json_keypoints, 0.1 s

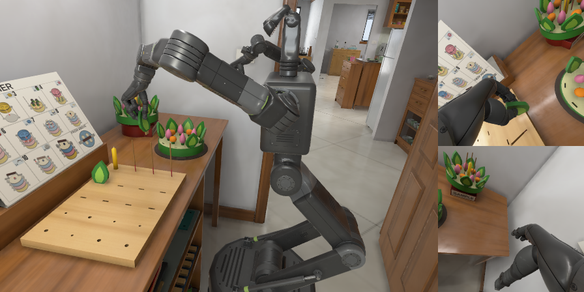R 283 -412 273, 0 0 -100, 93 -37 0, 96, tips 15 -12 123, 21 106 124, 4 106 125, -13 107 122, -28 104 102. L 521 154 216, -27 -1 -96, -96 -1 27, 4, tips 15 -37 124, 25 -55 126, 6 -57 125, -10 -42 56, -22 -42 51. Base. Camera 25 1026 536, 20 -89 -40, -97 -24 5
{"right": {"points": [282.4, -412.4, 392.9, 229.0, -391.2, 272.7, 337.0, -433.6, 273.2], "thumb": [15.0, -12.1, 123.1], "index": [21.1, 105.7, 124.2], "middle": [4.0, 106.3, 125.3], "ring": [-12.5, 106.7, 121.6], "little": [-28.1, 104.4, 102.2]}, "left": {"points": [552.9, 154.6, 331.4, 509.6, 153.4, 218.9, 532.5, 153.7, 212.6], "thumb": [15.0, -37.0, 124.2], "index": [24.6, -55.0, 125.8], "middle": [6.4, -56.6, 125.1], "ring": [-10.3, -42.2, 56.3], "little": [-21.7, -41.6, 51.4]}, "base": [0.0, 0.0, 0.000]}

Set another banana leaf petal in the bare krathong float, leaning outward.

{"right": {"points": [282.4, -413.0, 392.8, 229.0, -391.8, 272.5, 337.0, -434.2, 273.1]}, "left": {"points": [551.7, 109.6, 308.1, 514.2, 93.9, 194.7, 532.2, 100.9, 189.6], "thumb": [16.8, -51.6, 119.0], "index": [22.5, -46.8, 122.8], "middle": [5.8, -49.7, 122.1], "ring": [-10.5, -42.2, 56.4], "little": [-21.0, -40.7, 52.0]}, "base": [0.1, -0.1, 0.000]}
